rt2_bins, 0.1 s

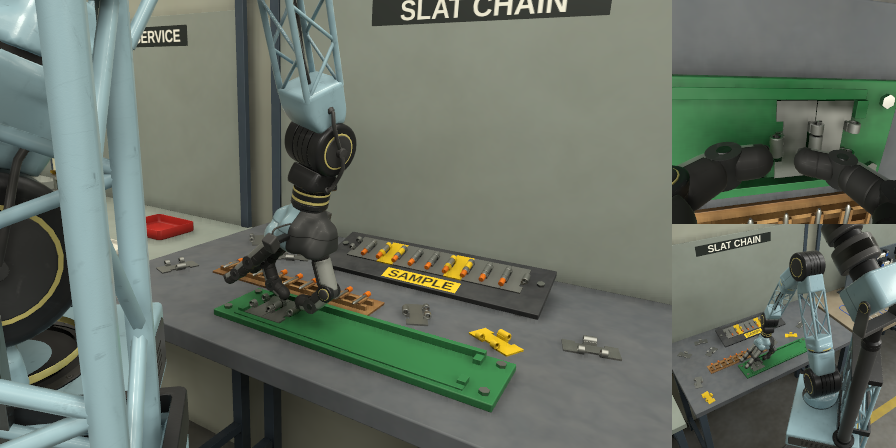R 426 -291 38, 15 14 -98, 68 71 21, 16, tips 0 -21 158, 30 115 165, 0 18 161, -30 115 165. Camera -375 -205 394, 95 -19 -26, -19 -98 2

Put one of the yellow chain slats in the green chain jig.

0 135 138 134 128 128 128 228 128 128 128 128 128 128 128 128 128 128 128 128
